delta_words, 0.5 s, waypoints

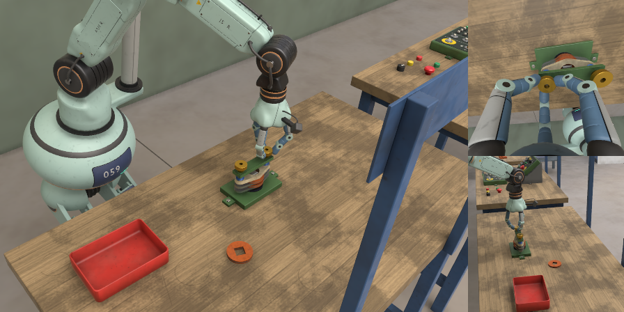R 113 685 912, 1 100 0, -100 1 -9, 22, tips 0 -18 146, 15 13 146, -18 6 146. Base. Camera 791, 3 61 79, 100 -5 0

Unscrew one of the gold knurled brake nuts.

R right 0 ccw 3 close 3t500529482i471472474m538486472 B500500500
